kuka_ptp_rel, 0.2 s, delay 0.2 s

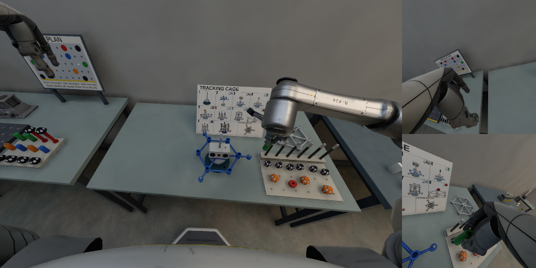R joints 60 64 -57 128 -128 115 -60, 488 -272 1025, 1 0 -100, 60 -80 1, 16, tips 16 33 134, 26 65 135, 7 64 135, -11 46 61. L joints 89 104 -60 135 84 -91 81, 503 417 1312, 0 0 -100, -87 -49 0, 35, tips 13 -16 134, 16 -87 136, 7 -47 80, -11 -43 71. Torso joints 792. Base. Camera 132 3 1486, 64 2 -77, 3 -100 0

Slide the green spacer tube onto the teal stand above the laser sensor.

R: PTP_REL {A1 7.87, A2 -5.55, A3 -5.08, A4 -3.97, A5 5.01, A6 -0.37, A7 4.65}
R: GRIP(0.6)
L: PTP_REL {A1 -0.12, A2 0.07, A3 -0.07, A4 0.15, A5 -0.12, A6 0.14, A7 0.10}
L: GRIP(34.9)
SET_torso({t1 1.2})
